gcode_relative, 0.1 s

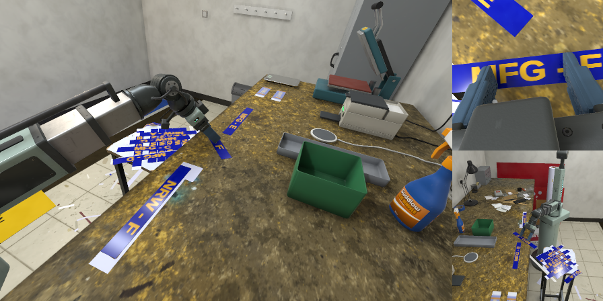R 310 -704 1019, 6 -64 -76, -100 -9 0, 76. Camera -271 -502 1385, 74 -34 -58, -36 -93 10

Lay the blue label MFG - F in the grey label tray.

G91 G1 X2.5 Y0.8 Z8.1 A0.0 B0.0 C0.0 S76.0
